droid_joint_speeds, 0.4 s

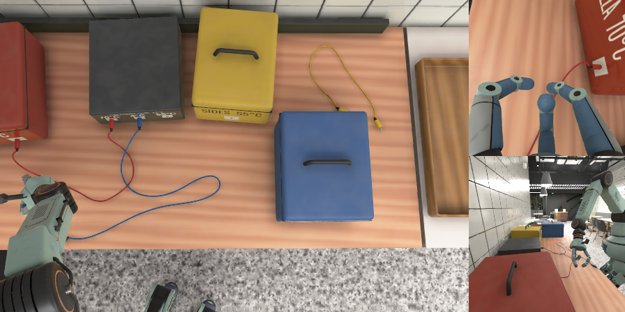R joints -46 39 108 88 25 -38, 294 511 71, -6 64 -77, 100 3 -5, 24, tips 0 -31 139, 7 4 146, 18 -11 96. Torso joints 280. Base. Camera 414 -34 1192, 17 6 -98, 41 -91 2

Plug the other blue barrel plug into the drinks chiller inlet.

[0.30, 0.03, 0.15, -0.67, 0.71, -0.77, 0.83, 0.000, 0.000, 0.000, 0.000, 0.000, 0.000, 0.000, 0.000, 0.000, 0.000, 0.000, 0.000, 0.000]
